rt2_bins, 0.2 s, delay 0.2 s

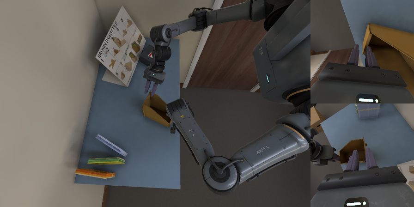R 558 47 1060, 23 57 -79, 93 -36 0, 24. L 406 124 914, -8 -19 -98, 93 -37 0, 22. Base. Camera 529 421 1828, 0 -38 -93, -100 -5 2

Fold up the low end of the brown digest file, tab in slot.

0 128 128 128 128 128 128 189 132 126 125 128 128 128 194 128 128 128
